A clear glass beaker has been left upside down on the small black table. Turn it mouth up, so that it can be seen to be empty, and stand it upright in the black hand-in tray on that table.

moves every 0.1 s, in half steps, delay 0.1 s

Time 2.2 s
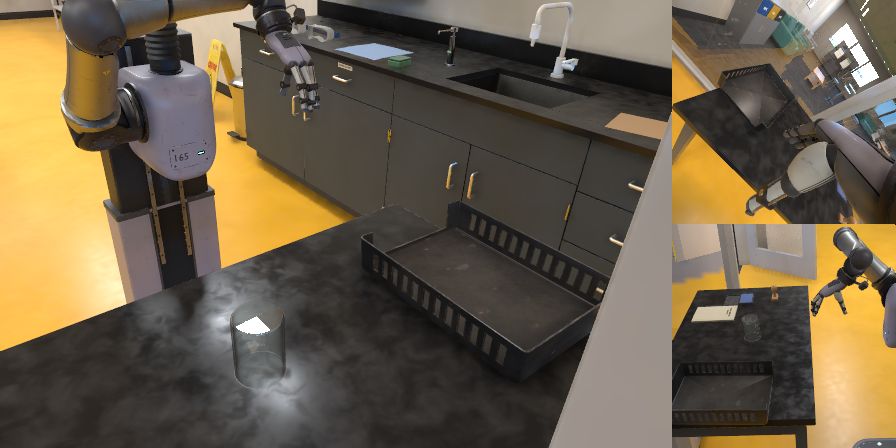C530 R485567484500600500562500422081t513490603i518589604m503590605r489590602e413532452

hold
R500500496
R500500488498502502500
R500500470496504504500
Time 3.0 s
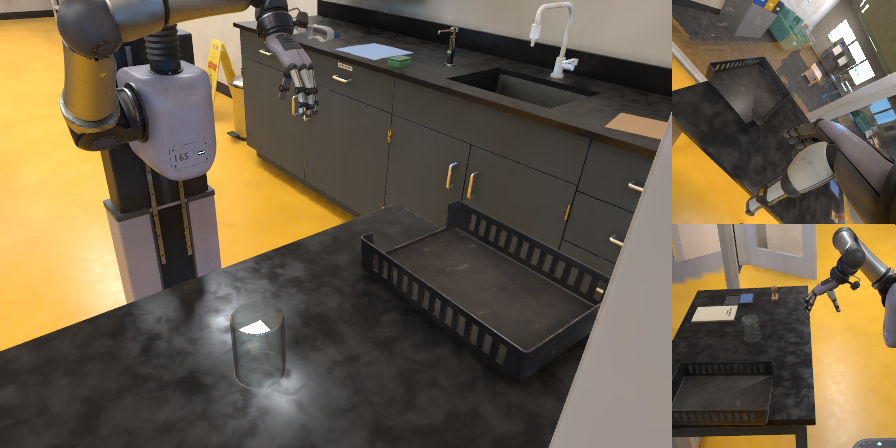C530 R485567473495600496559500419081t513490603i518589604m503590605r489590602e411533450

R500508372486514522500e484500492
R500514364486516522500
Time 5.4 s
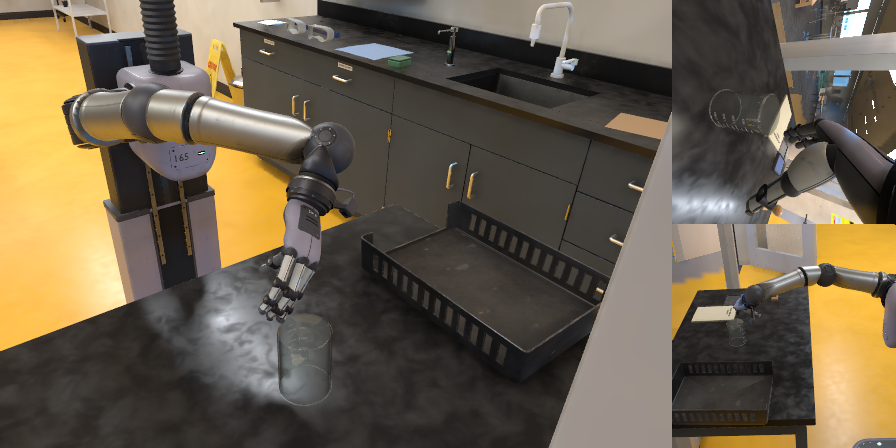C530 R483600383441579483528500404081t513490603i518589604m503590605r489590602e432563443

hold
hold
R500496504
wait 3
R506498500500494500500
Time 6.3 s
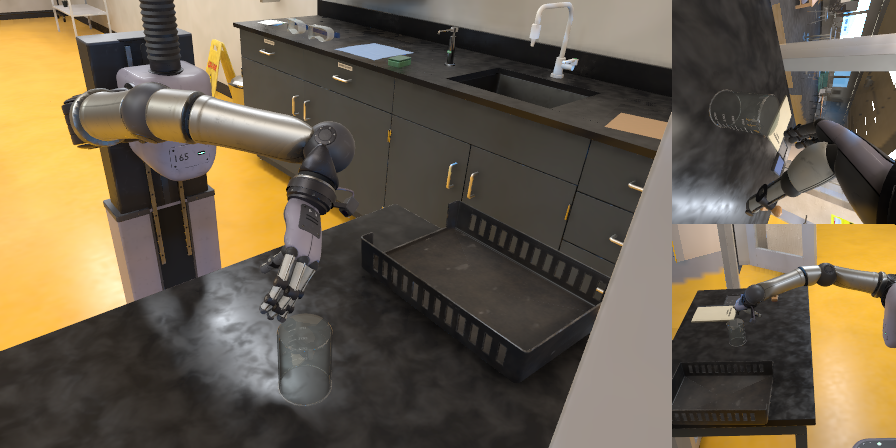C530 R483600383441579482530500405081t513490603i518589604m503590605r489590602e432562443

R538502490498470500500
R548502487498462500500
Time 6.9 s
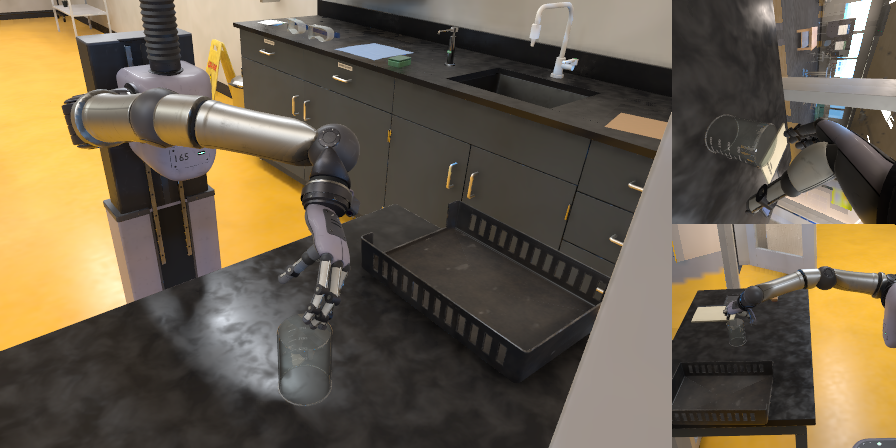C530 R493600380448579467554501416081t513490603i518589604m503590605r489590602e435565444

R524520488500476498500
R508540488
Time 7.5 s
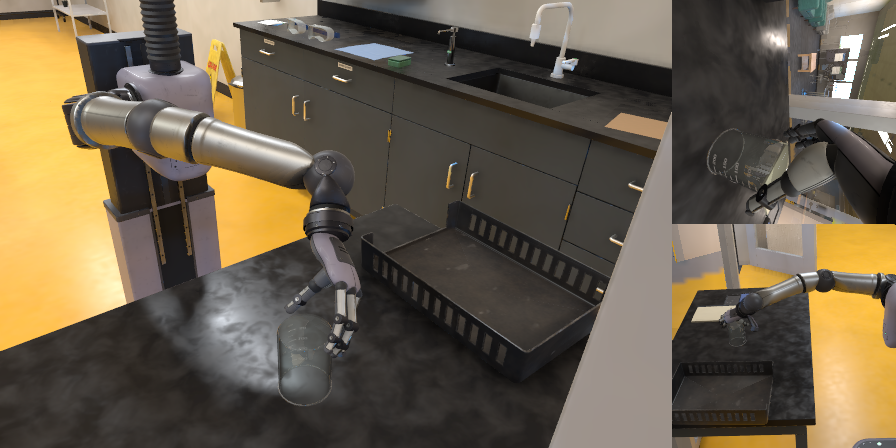C530 R496610376453579460565500424081t513490603i518589604m503590605r489590602e433568442

R490536496t500502501i500498501m500498500
R494520500m500499500
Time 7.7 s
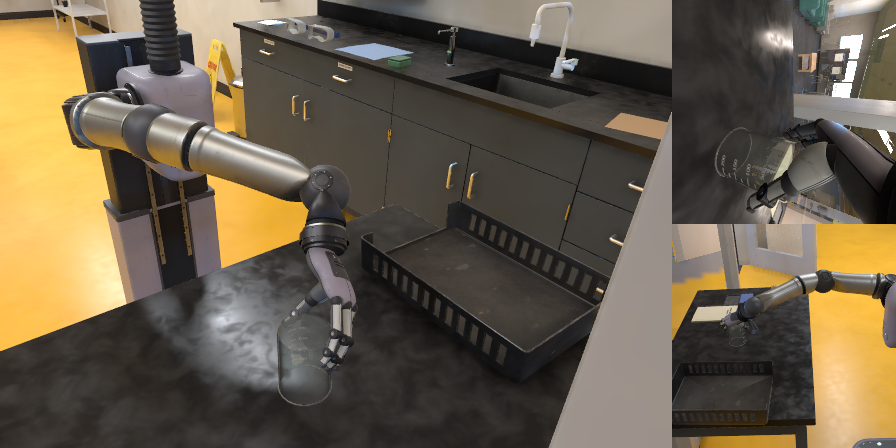C530 R495615375453579460565500424081t513493604i518587605m503588605r490587602e432570440

R498508500
hold
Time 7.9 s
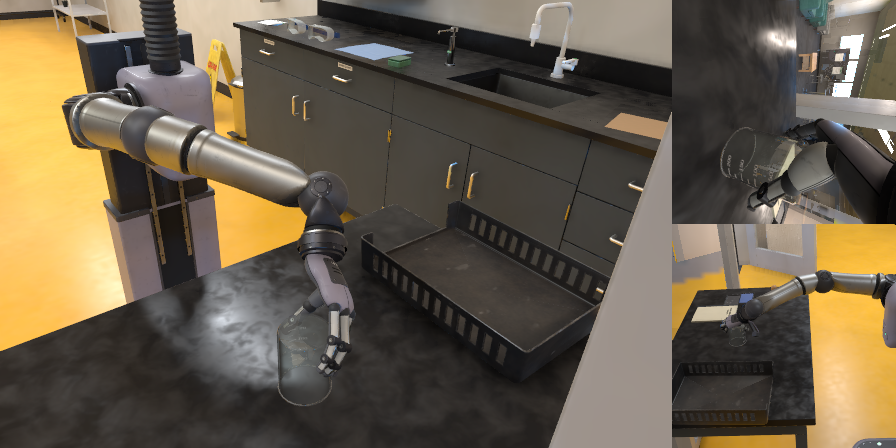C530 R495616375453579460565500424081t513492604i518586605m503587605r490587602e432571440

Rt500505500i500497500m500496500r500496500
Rt500506500i500497500m500495500r500495500
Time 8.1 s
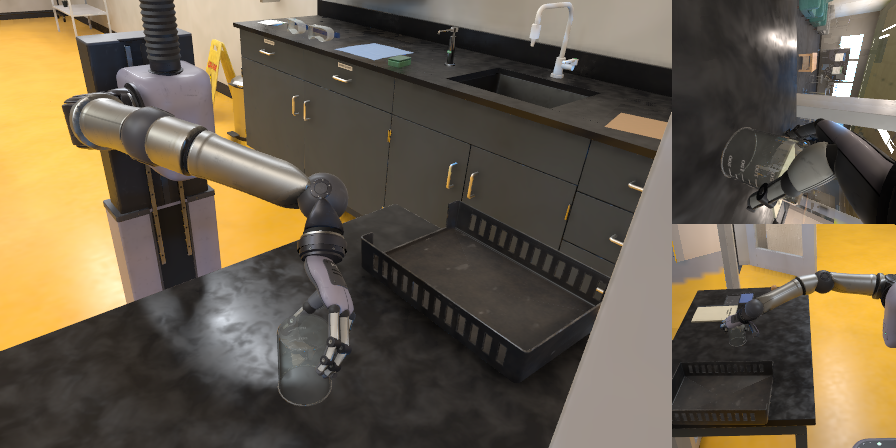C530 R495616375453579460565500424079t513494604i518585606m503586605r490586602e432571440

Rt500506500i500498500m500495500r500495500
Rt500505500i500504499m500495500r500495500
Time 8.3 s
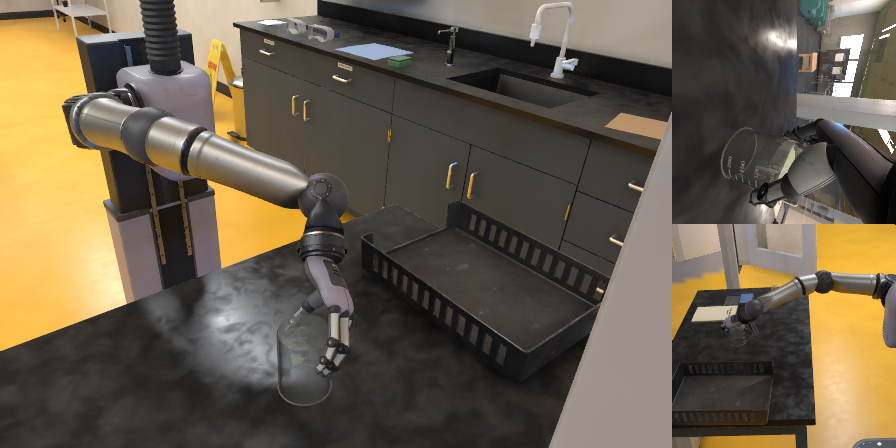C530 R495616375453579460565500424072t513497604i517581607m503583605r490583602e432571440

Rt500506500i500507498m500495500r500495500
Rt500506500m500495500r500495500
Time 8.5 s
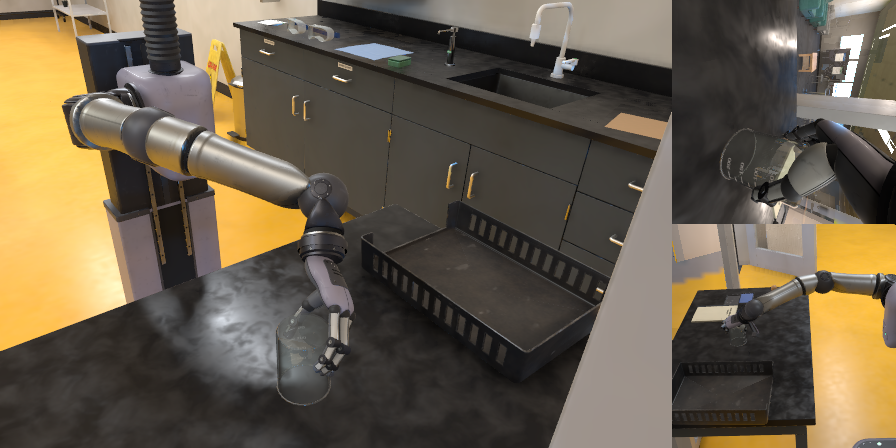C530 R495616375453579460565500424068t513501604i517584606m503579605r490579602e432571440

Rt500506500m500495500r500495500
Ri500499500m500499500r500499500
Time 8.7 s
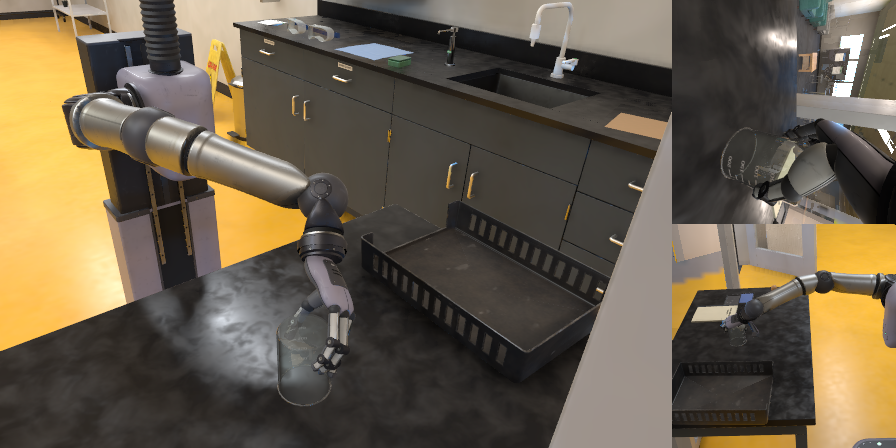C530 R495616375453579460565500424067t513502604i517585605m503578605r490578602e432571440

Rt500515500i500494501m500497500r500498500
Rt500524499i500490502m500494500
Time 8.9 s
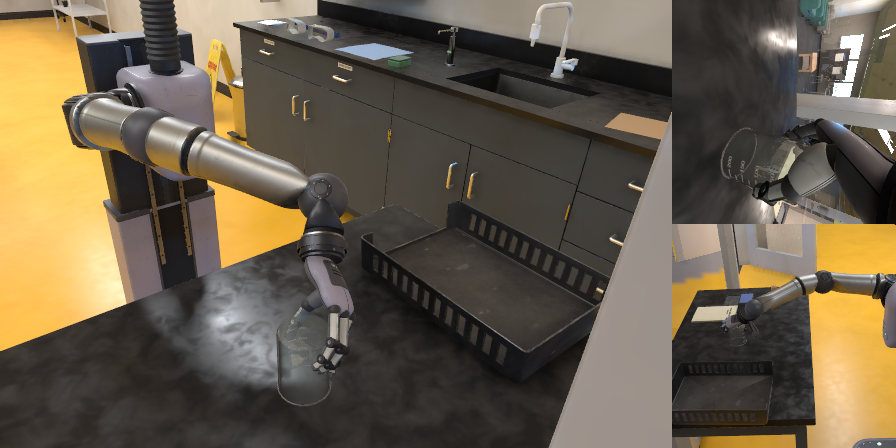C530 R495616375453579460565500424065t513503604i517581607m503578605r489578602e432571440

Rt500525498i500492502m500492500r500496500
Rm500491499
Rr500495500
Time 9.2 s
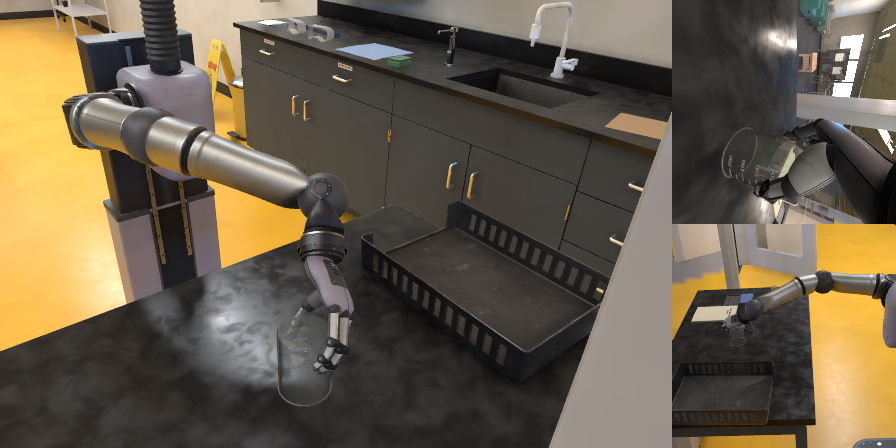C530 R495616375453579460565500424062t513504605i518580607m503578605r489578602e432571440

hold
Ri500493501
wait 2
R500492502500500498500
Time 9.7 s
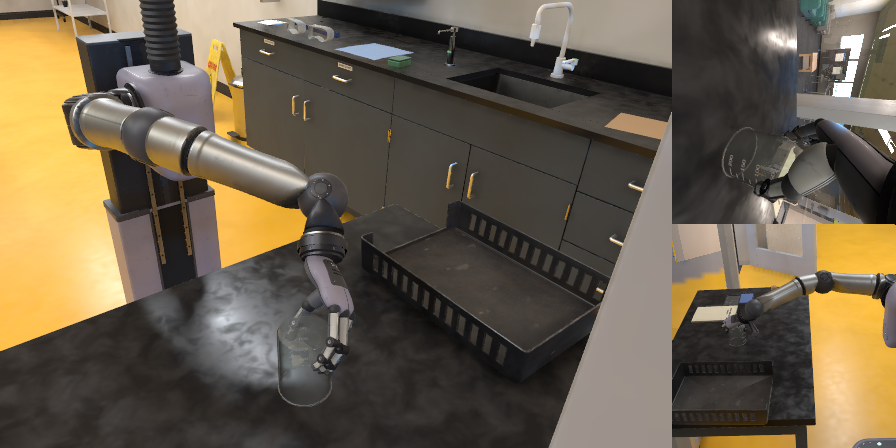C530 R495616375453579460565501424062t513505605i517579607m503578605r489578602e432571440

R500484502502500496500
R498472502510502488500
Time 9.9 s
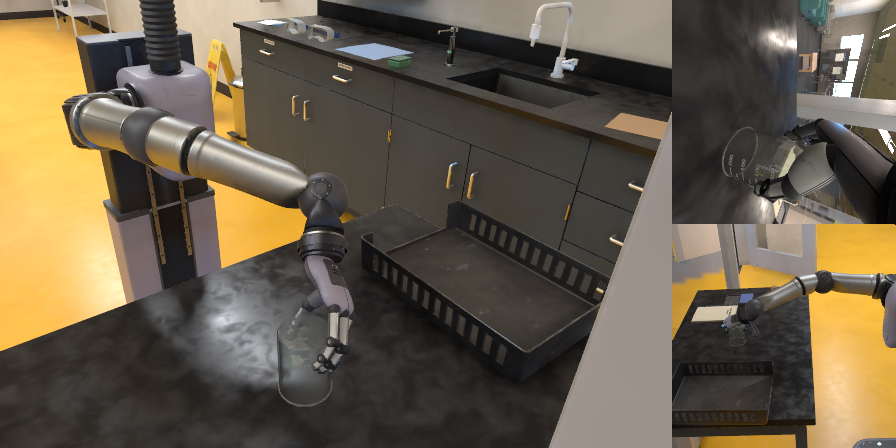C530 R495616375453579460565500424062t513505605i517580607m503578605r489578602e432571440

R496462502516502478500
R492456502524504468500
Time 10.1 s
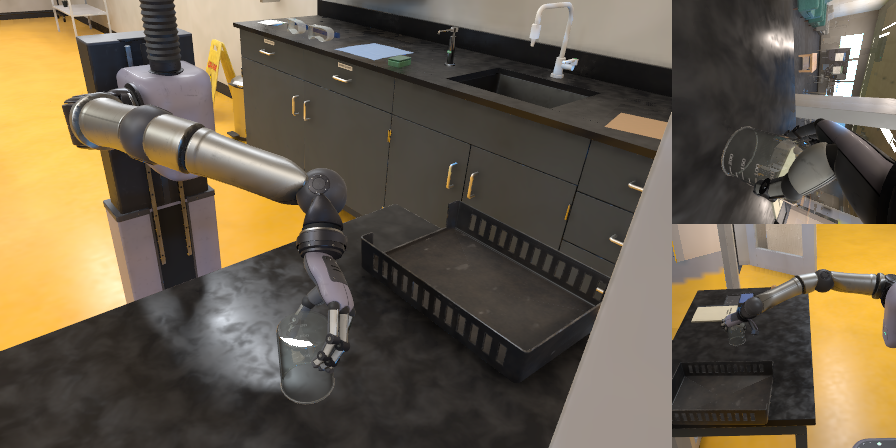C530 R495613375457583464564500423062t514505605i517580607m503578605r489578602e430569439

R492456502530504462500
R490460502532506460500
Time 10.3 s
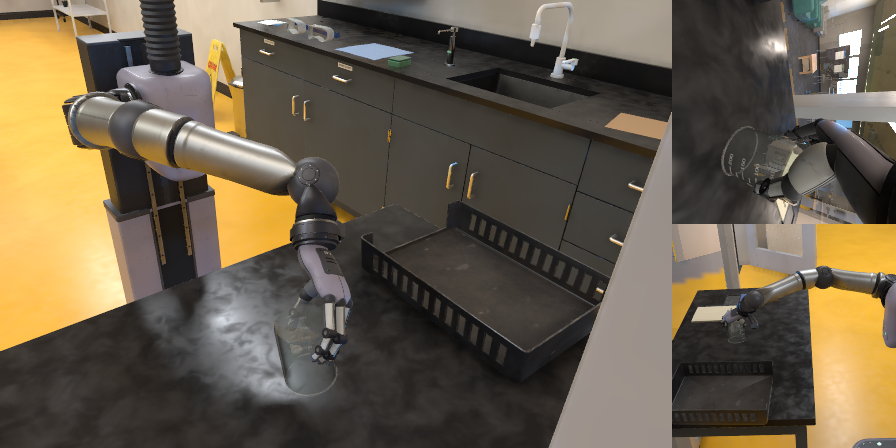C530 R495610375464589471564500423062t514505605i517580607m503578605r489578602e426566437

R490470504535506458500
R490480506533506456500
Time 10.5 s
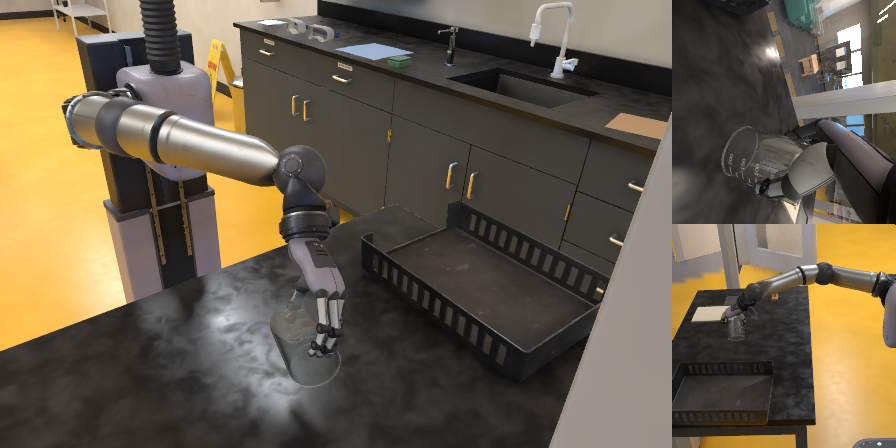C530 R494608375474594480562500422062t514505605i517580607m503578605r489578602e422565435

R490488506533504456500
R490492506533504456500t498523497m501491500r501495500
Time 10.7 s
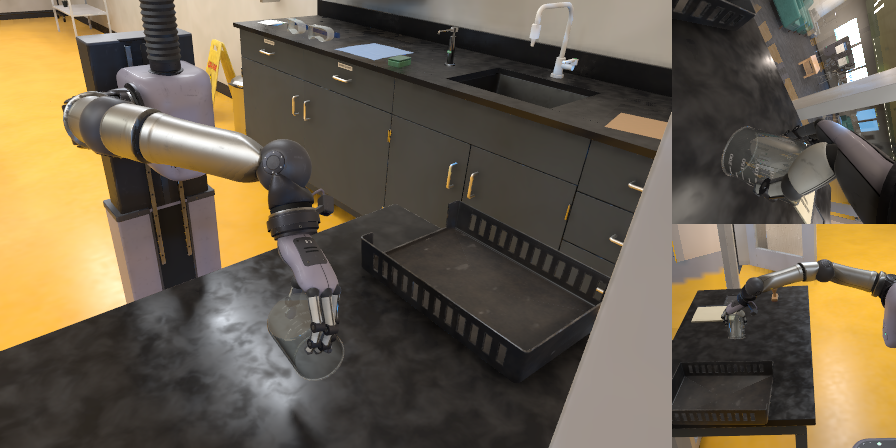C530 R494607376482597486561500421062t514505605i517580607m503578605r489578602e420565433

R490496506533504456500
R490496506533506456500
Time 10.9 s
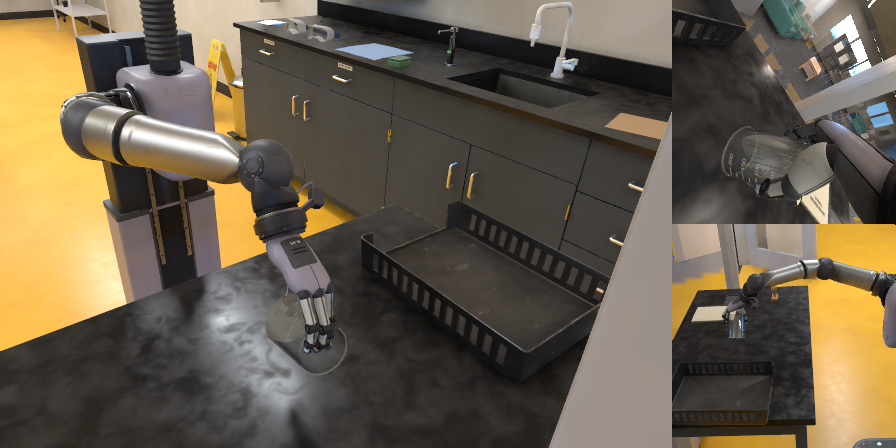C530 R493607376497600497560500420062t513505605i517580607m503579605r489578602e413565430

R488498506533506456500
R488502506533504456500
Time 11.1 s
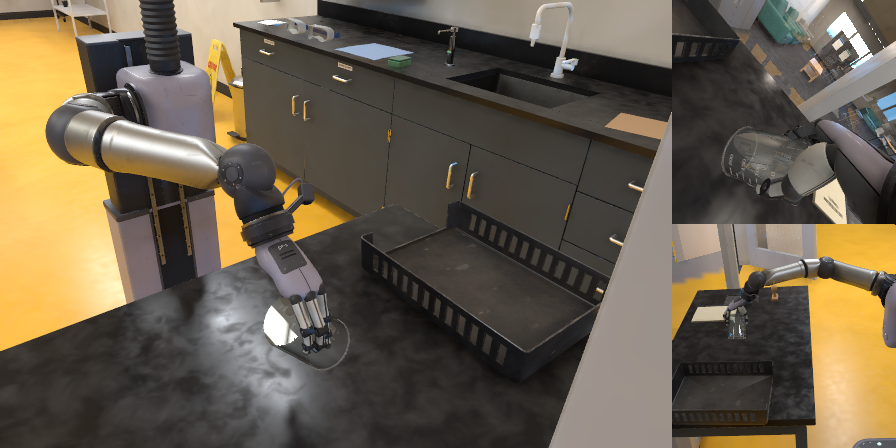C530 R493607377508599506559500419062t513505605i518580607m503579605r490579602e408567427

R488508506533504454500
R490514504531504454500
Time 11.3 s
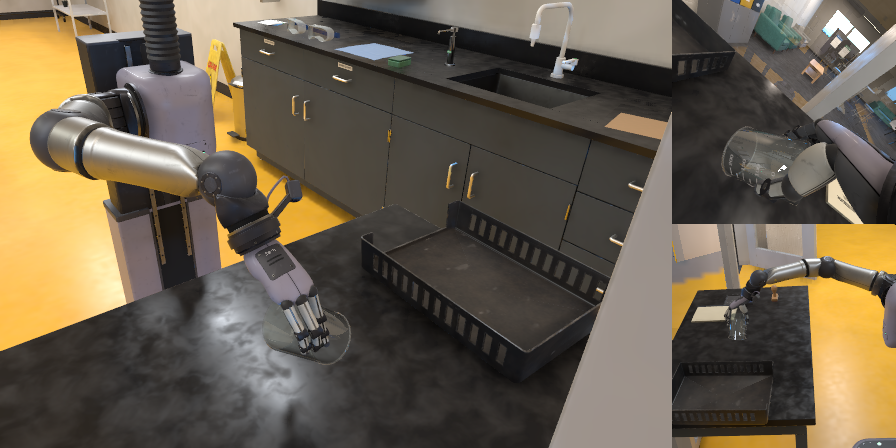C530 R492608377520597515558500419062t513505605i518580607m503579605r490579602e403569425

R490520506531506454500
R490524504531506454500
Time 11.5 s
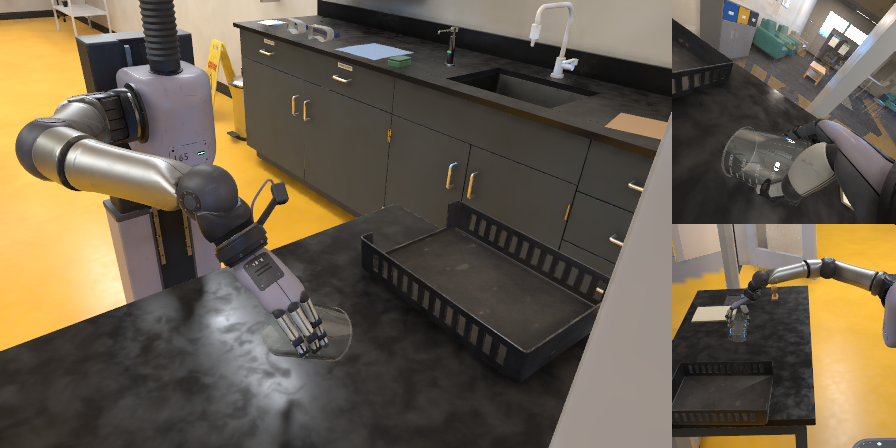C530 R492609378532592522557500418062t513505605i518580607m503579605r490579602e399572424

R490530504531506454500
R492532502531504454500
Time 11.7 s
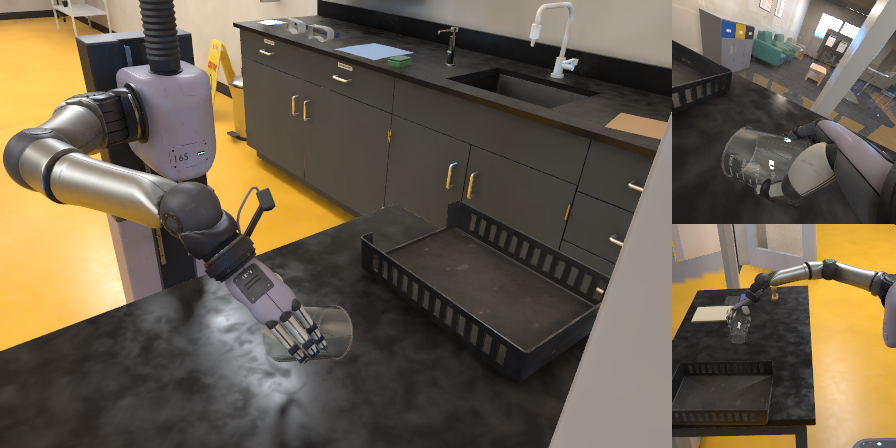C530 R492611378544585529556500417062t513505605i518580607m503579605r490579602e394576423

R494534502529504456500
R494532502526504460500
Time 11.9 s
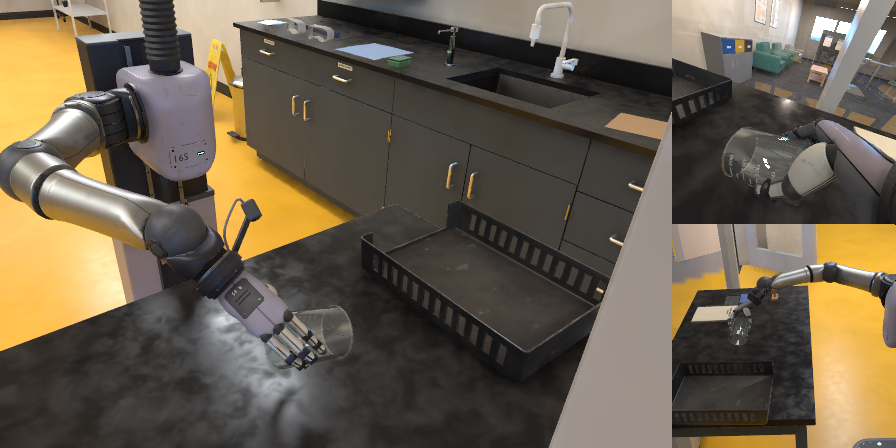C530 R492614378554577536555500417062t513505604i518580607m503579605r490579602e391581422

R496530502522504464500
R496522502516504474500
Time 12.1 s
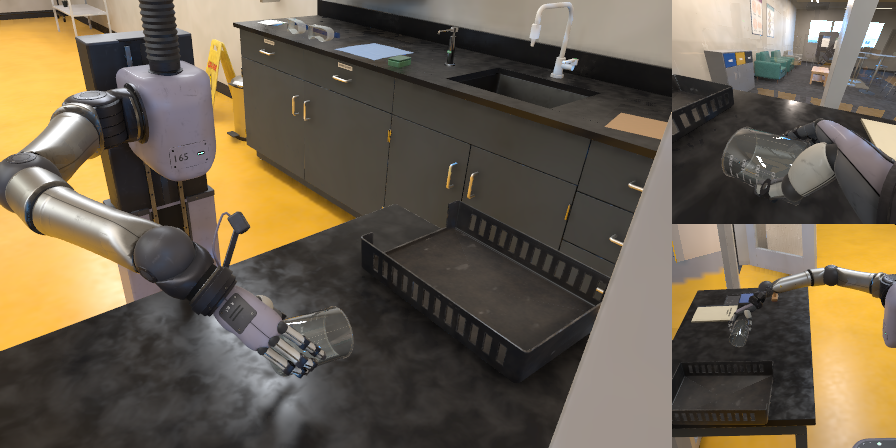C530 R492616378560570539555500416062t513505604i518580607m503579605r490579602e390583422

R498516502510502484500
hold
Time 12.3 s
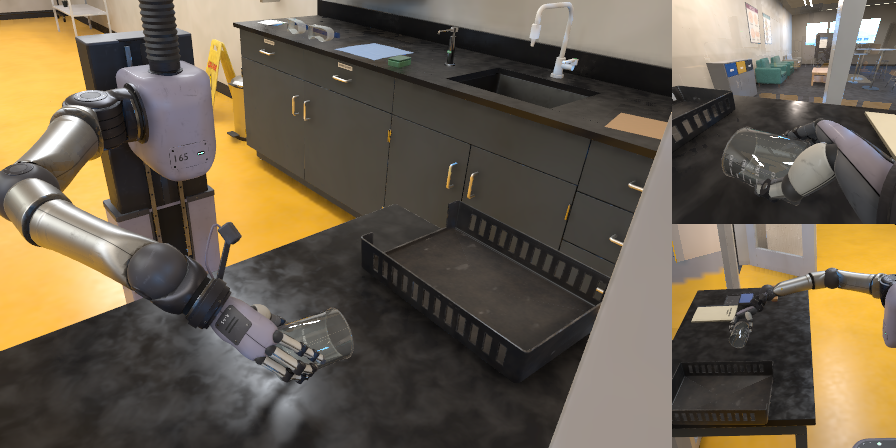C530 R491618378565563542554500416062t513505604i518580607m503579605r490579602e388588422

R500502502502500496500
hold
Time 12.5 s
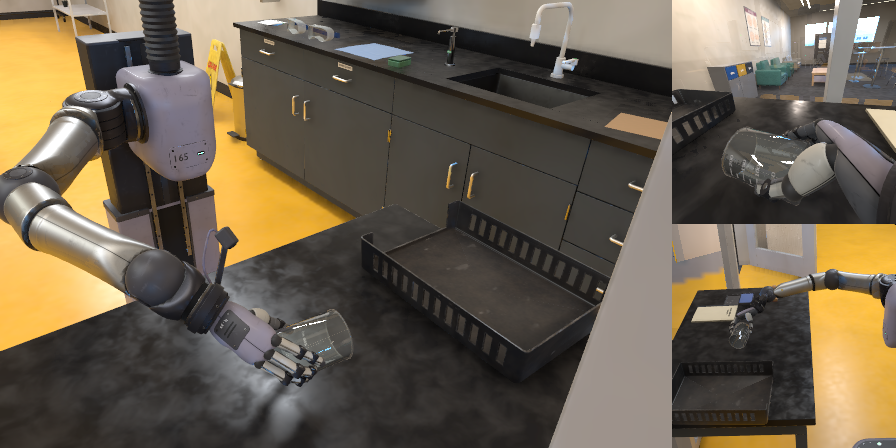C530 R491618378566562542554500416062t513505604i518580607m503579605r490579602e388589422

hold
hold
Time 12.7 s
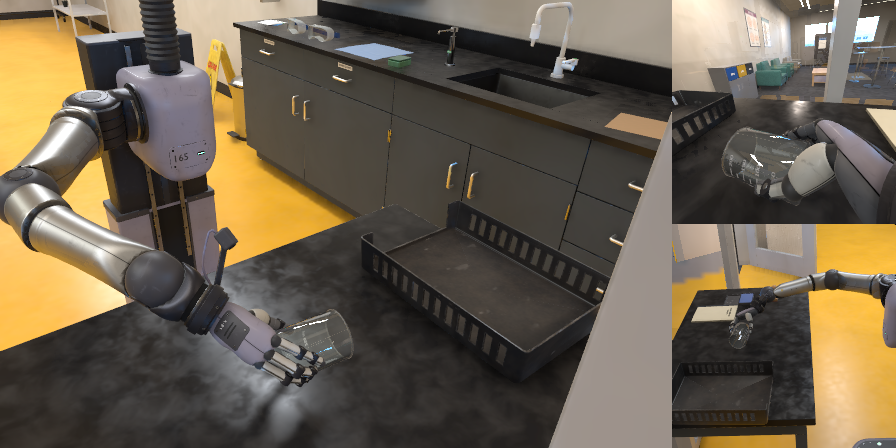C530 R491618378567561542554500416062t513505604i518580607m503579605r490579602e388589422

hold
R500504504
R500508504
R500510504t500523498i499494501r501494501
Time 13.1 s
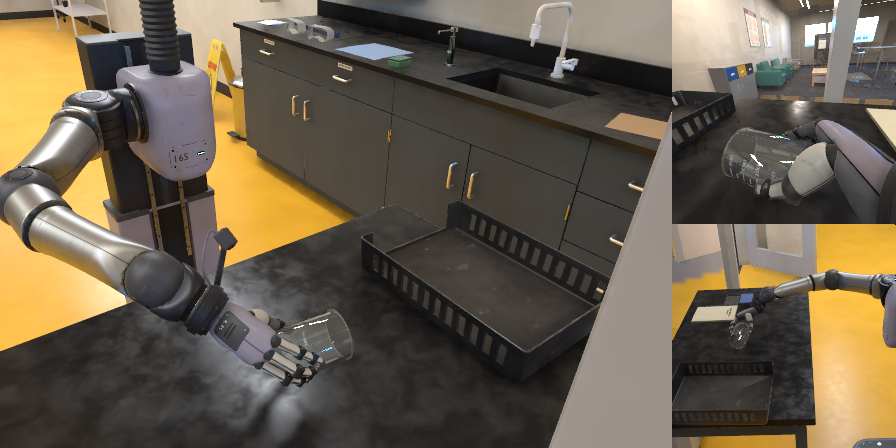C530 R491619378567561542554500416062t513505604i518580607m503579605r490579602e388590422

R500508502
R500508502
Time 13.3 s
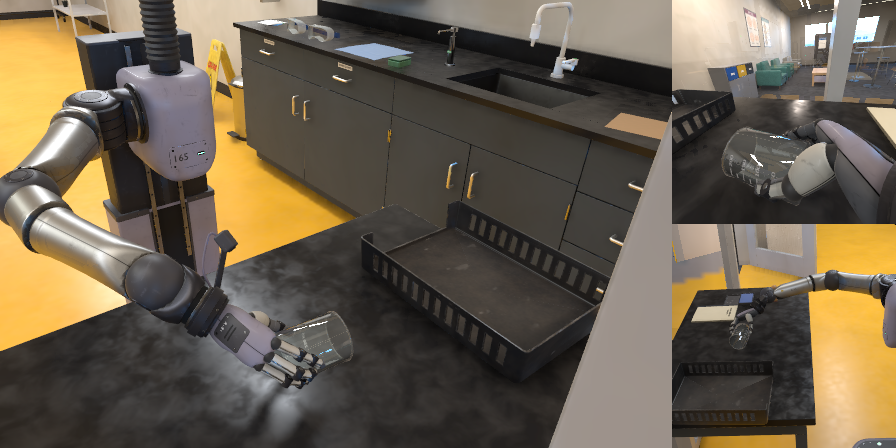C530 R491620378566561542554500416062t513505605i517580607m503579605r490579602e388590422

R500506502
R500506502
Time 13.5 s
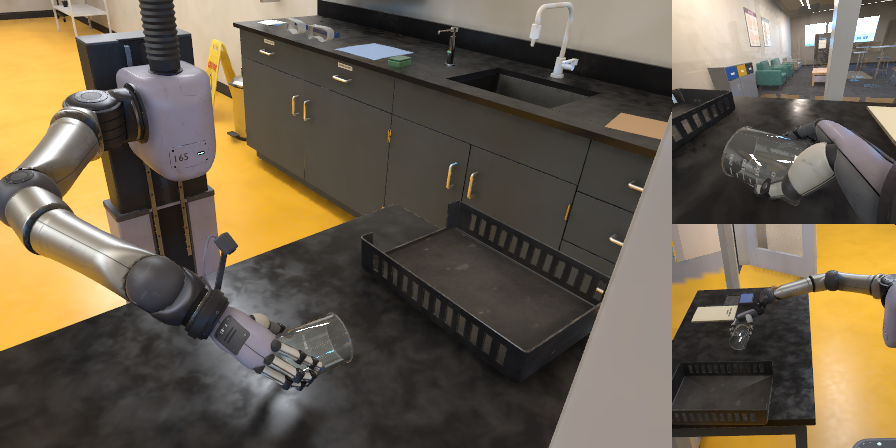C530 R491620378566562542554500416062t513505605i517580607m503579605r490579602e388590422

R500508502
R500510502
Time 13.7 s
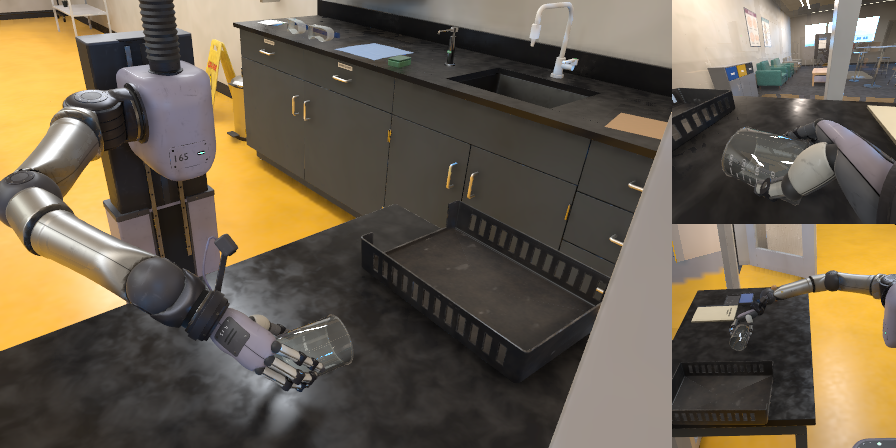C530 R491621378567561542554500416062t513505605i517580607m504579605r490579602e388591422

R500498502
hold
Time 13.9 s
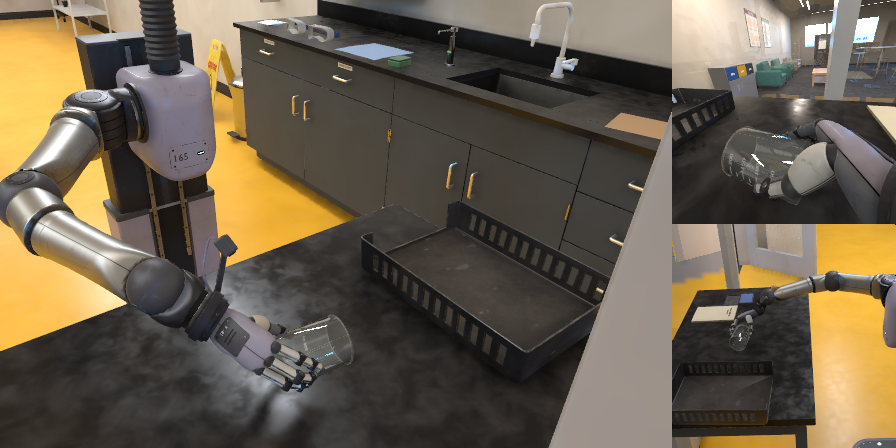C530 R491621378567561542554500416062t514505605i517581607m504579605r490579602e388591422

hold
hold
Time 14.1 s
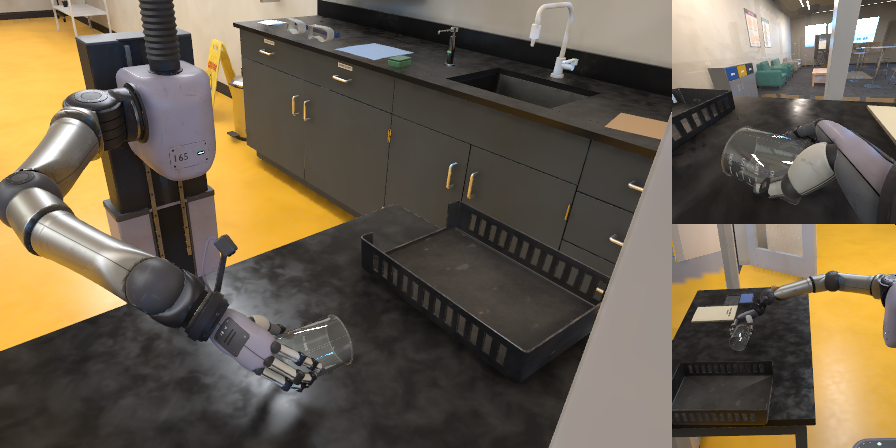C530 R491621378567561542554500416062t514505605i517581607m504579605r490579602e388591422

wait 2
Rt498514499i500496501m500494500r500497500
Rt500502500i500499500m500499500r500499500
Rt500499500i500501500m500501500r500501500
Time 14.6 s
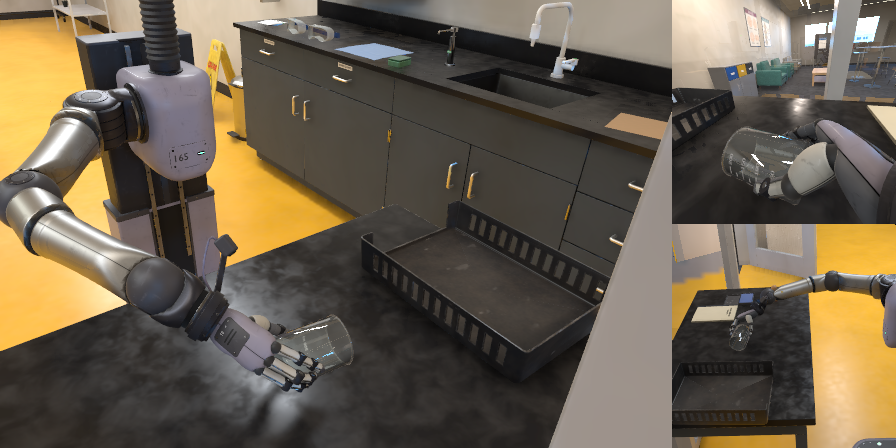C530 R491621378566562542554500416063t514504605i517581607m504579605r490579602e388591422

R500496504t500498500i500502499m500503500r500503500
R500496504500500502500t500498500m500504500r500504500
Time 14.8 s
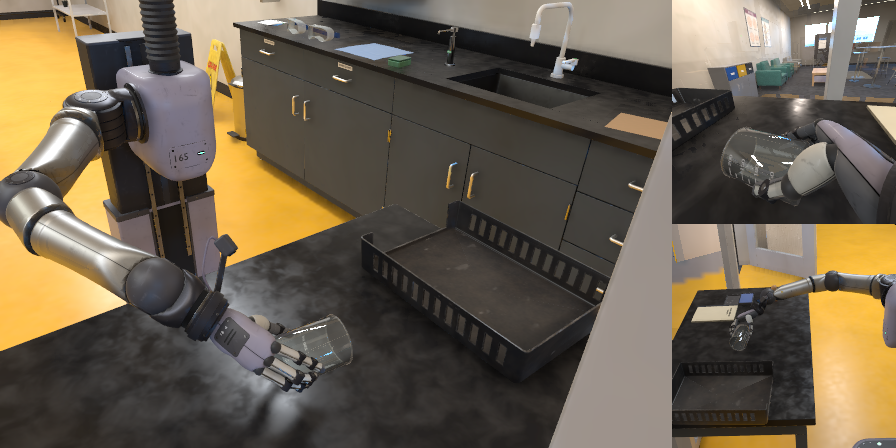C530 R491621378566562542554500416066t514502605i518582607m504580605r490580602e388591422

R502496504498500502500t500493500i500503499m500506500r500506500
R502498504496500506500t499485498i500506498m500508500r500508500
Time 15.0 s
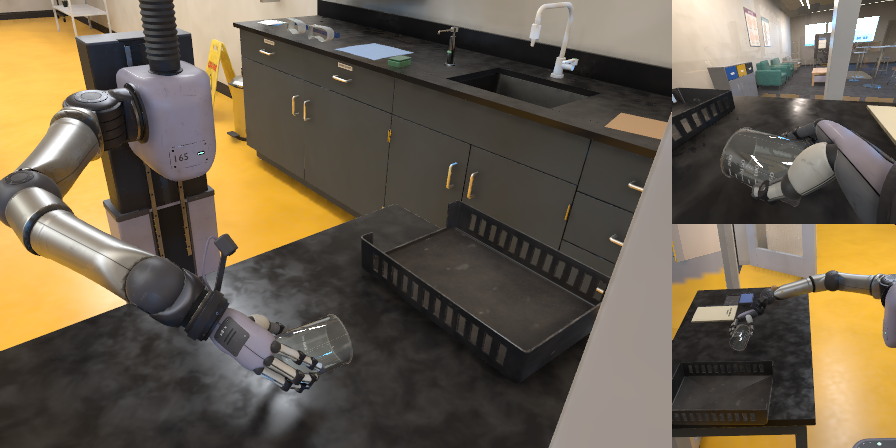C530 R491621378566562542554500416070t514500605i518581607m503584605r490583602e388590422

R504498504492500512500t499488498i500509497
R506498506486500522500t499494499r500504500
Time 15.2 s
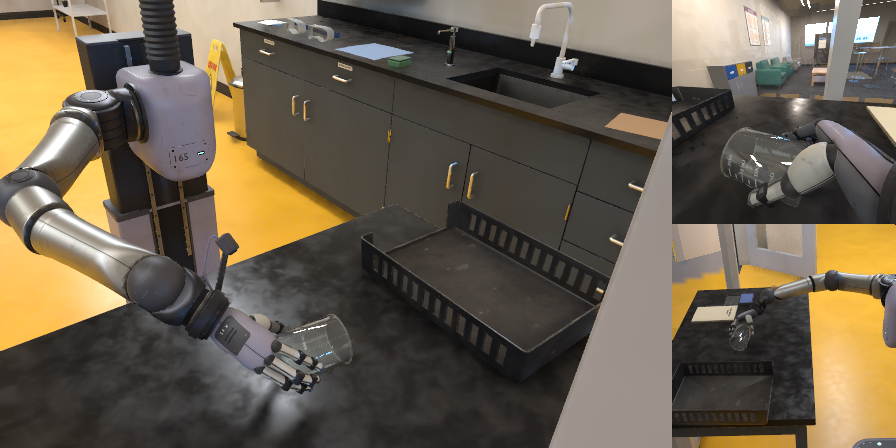C530 R491621378565564541554500416081t513490603i517584606m503589605r490589602e388590422

R510496508480500532500i500506498
R512496508476500540500i500503499
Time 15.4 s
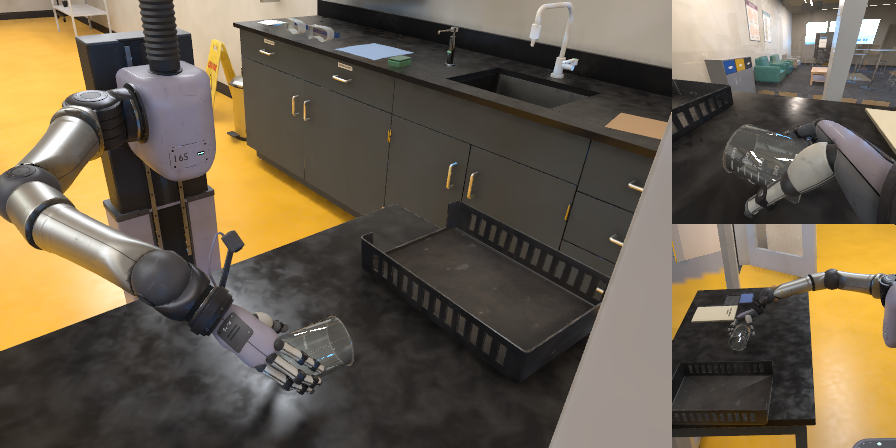C530 R492621379560570538554500416081t513489603i517587605m503590605r490590602e390587422

R512494508471500544500
R512494508469500546500
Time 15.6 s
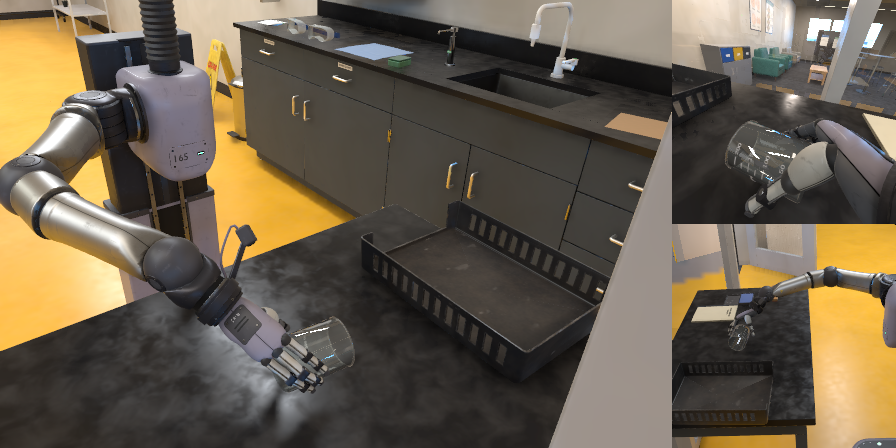C530 R493621379551579533554500416081t513489603i517588605m503590605r490590602e392582422

R512494508469500548500
R512494508469502548500
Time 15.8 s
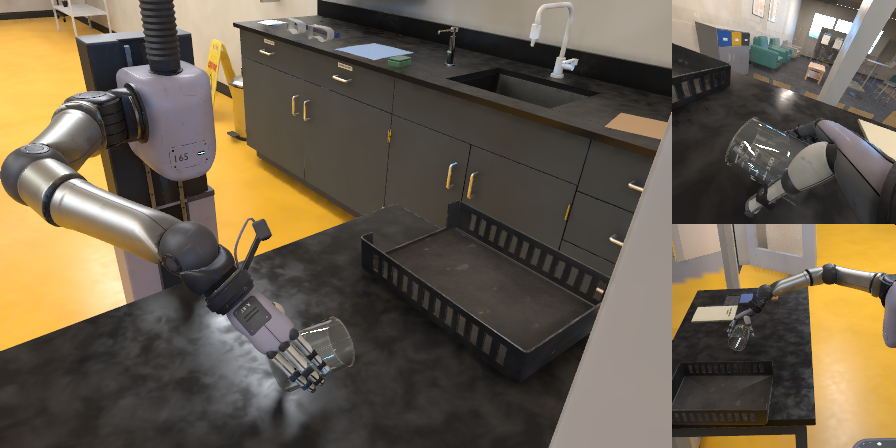C530 R493621379541587526554500416081t513489603i517588605m503590605r490590602e396578423

R512496506469502548500
R512496506469502546500
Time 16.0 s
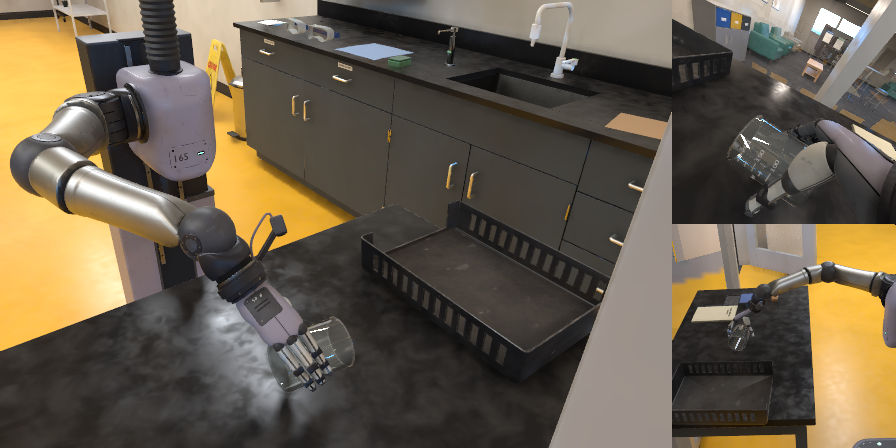C530 R494621380532592521554500416081t513489603i517588605m503590605r490590602e398576423

R514496508469500546500
R514496508469500546500
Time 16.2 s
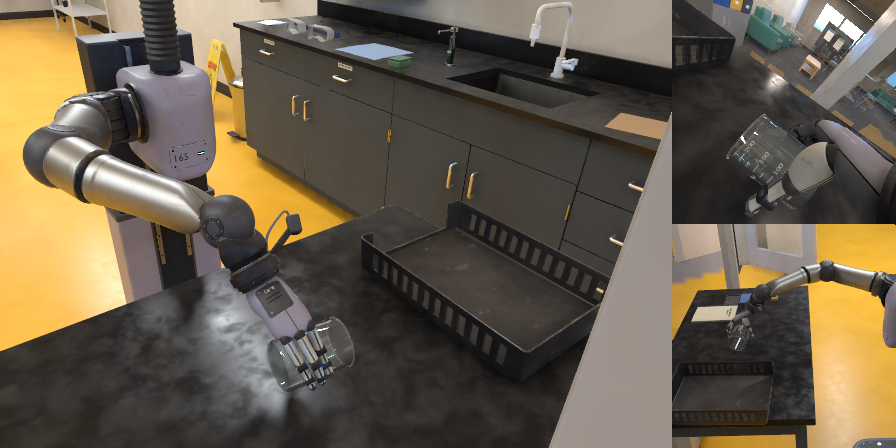C530 R494622380518598511553500415081t513489603i517588605m503590605r490590602e405572425

R514496510469500548500
R514498510469500548500
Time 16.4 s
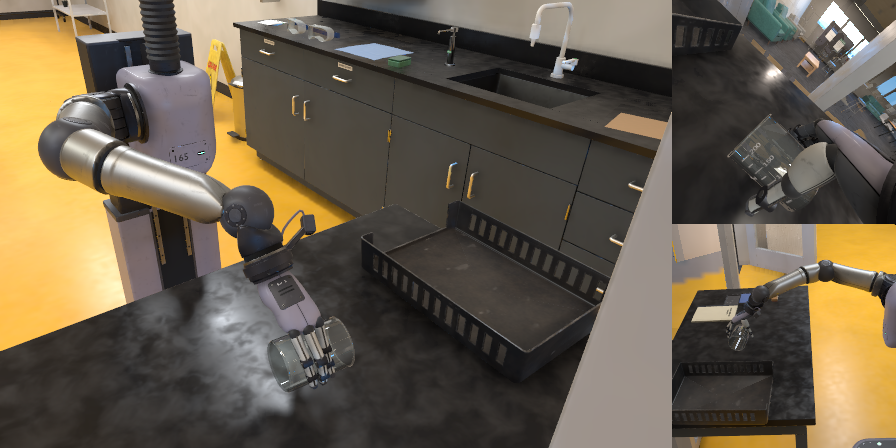C530 R495622380509599505553500415081t513489603i517588605m503590605r490590602e408571426

R514498510469500548500
R514500510469500548500
